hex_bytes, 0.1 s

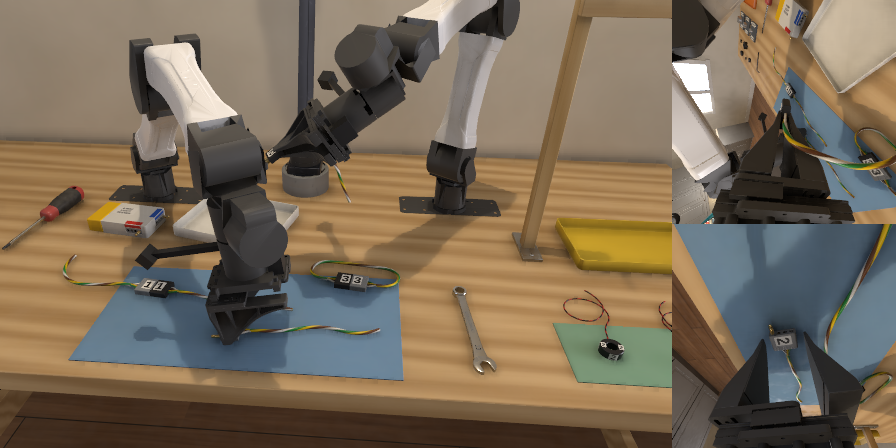R -145 488 532, 12 99 -3, -2 4 100, 50. L -81 306 727, -81 57 -13, 56 82 9, 9. Camera 502, 0 52 86, 100 -1 0

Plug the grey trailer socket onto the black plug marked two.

80381A8037E980C802932800800800800800800F25
